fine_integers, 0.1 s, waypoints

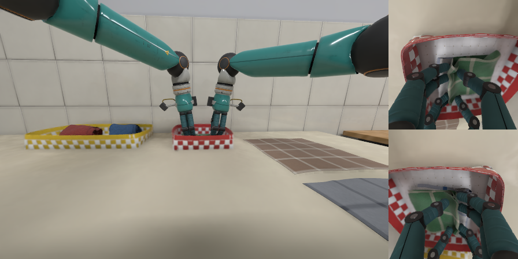R 653 -102 815, 13 15 -98, -99 1 -13, 13, tips 0 -16 146, 12 14 146, -12 14 146. L 652 -13 817, 13 -16 -98, 99 -1 14, 13, tips 0 16 146, 12 -15 147, -12 -14 146. Base. Head -3 12. Camera 185 -5 934, 98 -5 -21, -5 -100 0
65338,-10176,81522,-20836,20749,173,1326,0,-1608,14557,1152,1425,14641,-1152,1430,14646,65249,-1308,81669,20886,20519,-286,1298,0,1555,14570,1151,-1458,14691,-1151,-1448,14640,0,0,0,-505,2103

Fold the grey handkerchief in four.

64139,-10115,81522,-21348,21446,1427,1405,0,-1583,14537,1151,1435,14611,-1152,1452,14632,64050,-1247,81669,21387,21225,-1522,1386,0,1554,14531,1151,-1491,14663,-1152,-1447,14679,-12,-40,2,-493,2136
